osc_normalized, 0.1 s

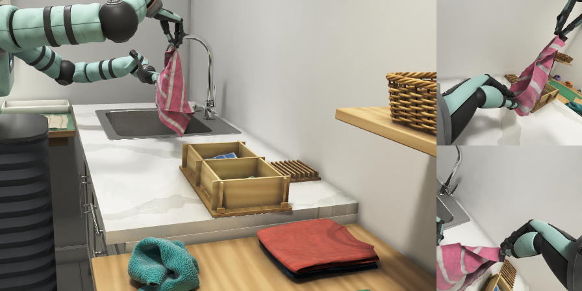R 538 -41 351, 22 3 -98, 97 13 22, 0, tips 14 34 106, 19 44 106, 4 40 106. L 513 67 190, -28 -86 -43, -95 31 1, 0, tips 14 -37 105, 19 -46 106, 4 -40 105. Base. Camera 167 -1450 443, 33 90 -27, 94 -34 3

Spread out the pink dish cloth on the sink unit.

[0.025, -0.020, -0.014, -0.003, 0.000, -0.020, 1.00, 0.000, 0.000, 0.000, 0.000, 0.000, 0.000, 0.000, 0.000, 0.000, 0.029, 0.017, 0.022, 0.080, -0.033, 0.018, 0.99, 0.000, 0.000, 0.000, 0.000, 0.000, 0.000, 0.000, 0.000, 0.000, 0.000, 0.000, 0.000]
